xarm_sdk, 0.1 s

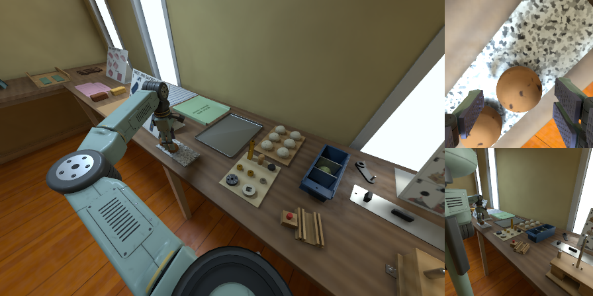R 744 334 71, 0 0 -100, -98 -19 0, 70. Base. Camera 238 12 534, 73 10 -68, 14 -99 0
arm.set_servo_cartesian([744.0, 333.7, 70.9, -179.9, 0.1, -79.1])
arm.set_gripper_position(497)
base.move(0.0, 0.0, 0.0)

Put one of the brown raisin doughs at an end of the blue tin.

arm.set_servo_cartesian([743.8, 334.7, 52.9, -179.9, 0.1, -79.1])
base.move(-0.2, -0.1, 0.0)
